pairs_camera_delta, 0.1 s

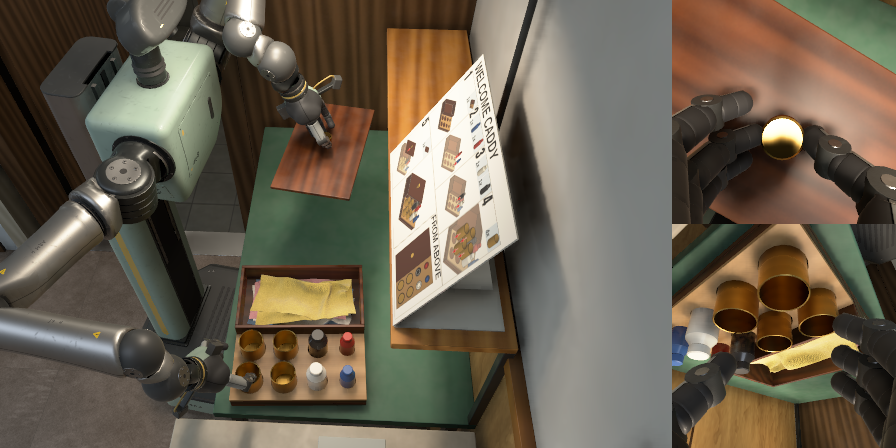R -208 290 1168, 31 16 94, -84 -42 35, 66, tips 0 -43 145, 23 41 147, 0 41 147, -23 41 147. L -27 -199 1304, 38 50 78, 24 76 -61, 24, tips 0 21 146, 23 -30 147, 0 -21 145, -23 -30 146. Base. Camera 2065, 0 -62 -78

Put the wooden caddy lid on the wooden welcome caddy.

R: position x=+0 y=+0 z=+0 grip=+1 thumb thumb_x=+0 thumb_y=+0 thumb_z=+0 index index_x=+0 index_y=+0 index_z=+0 middle middle_x=+0 middle_y=+0 middle_z=+0 ring ring_x=+0 ring_y=+0 ring_z=+0 | L: position x=-6 y=+29 z=+2 rotation rx=+0.1 ry=+3.1 rz=+3.9 grip=-15 thumb thumb_x=+0 thumb_y=-15 thumb_z=-6 index index_x=+0 index_y=-1 index_z=+0 middle middle_x=+0 middle_y=+18 middle_z=-7 ring ring_x=+0 ring_y=-1 ring_z=+0 | base forward=+0 left=+0 turn_left=+0.0
